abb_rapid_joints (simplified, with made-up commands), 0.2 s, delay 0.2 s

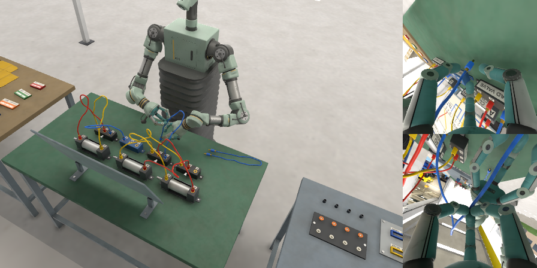R joints 28 10 -29 107 -131 84 26, 454 99 187, 7 94 -34, -100 8 0, 2, tips 0 -10 133, 8 6 132, -6 5 132. L joints 23 36 -36 114 88 -79 -2, 441 80 64, 21 -68 -70, -28 65 -71, 41, tips 0 28 146, 25 -14 147, -25 -14 147. Torso joints 438. Base. Camera 1383 710 1234, -64 -28 -71, -45 89 6
T_ROB_R: MoveAbsJ [28.0,9.9,-29.4,106.6,-131.3,83.6,26.4], v10, fine, tool0;
T_ROB_R: g_MoveTo 2.2;
T_ROB_R: Set_thumb [0.0,-10.1,133.4];
T_ROB_R: Set_index [7.7,5.8,132.4];
T_ROB_R: Set_middle [-5.8,4.9,131.9];
T_ROB_L: MoveAbsJ [22.8,35.9,-36.0,114.0,88.0,-79.4,-2.1], v10, fine, tool0;
T_ROB_L: g_MoveTo 40.5;
T_ROB_L: Set_thumb [0.0,28.1,146.4];
T_ROB_L: Set_index [24.8,-14.1,146.7];
T_ROB_L: Set_middle [-24.5,-13.9,146.6];
Set_torso [437.7];
Set_base [0.0,0.0,0.0];

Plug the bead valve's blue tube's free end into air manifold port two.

T_ROB_R: MoveAbsJ [28.0,9.9,-29.4,106.6,-131.3,83.6,26.5], v10, fine, tool0;
T_ROB_R: g_MoveTo 0.0;
T_ROB_R: Set_thumb [0.0,-4.8,130.0];
T_ROB_R: Set_index [3.1,1.7,129.1];
T_ROB_R: Set_middle [-2.5,1.3,128.9];
T_ROB_L: MoveAbsJ [22.0,30.8,-37.2,109.1,83.8,-77.6,-5.2], v150, fine, tool0;
T_ROB_L: g_MoveTo 40.3;
T_ROB_L: Set_thumb [0.0,28.2,146.4];
T_ROB_L: Set_index [24.8,-14.0,146.7];
T_ROB_L: Set_middle [-24.3,-13.7,146.5];
Set_base [0.0,0.1,0.0];
